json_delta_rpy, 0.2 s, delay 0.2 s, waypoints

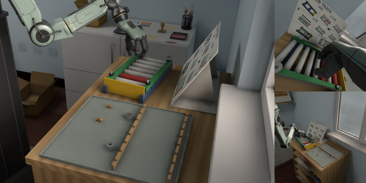R 454 402 122, 0 1 -100, 100 -3 0, 38, tips 19 28 149, 31 85 150, 8 85 150, -13 49 80. Base. Camera 1153 -718 668, -45 74 -49, 84 54 4

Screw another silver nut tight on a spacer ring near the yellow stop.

{"arm": {"position": {"x": 67.7, "y": -118.7, "z": -0.5}, "rotation": {"roll": -0.5, "pitch": -0.4, "yaw": -24.4}, "thumb": {"thumb_x": -0.6, "thumb_y": -0.6, "thumb_z": 0.3}, "index": {"index_x": -0.2, "index_y": 0.0, "index_z": 0.0}, "middle": {"middle_x": -0.1, "middle_y": 0.0, "middle_z": 0.4}, "ring": {"ring_x": 0.0, "ring_y": 0.0, "ring_z": 0.1}}}
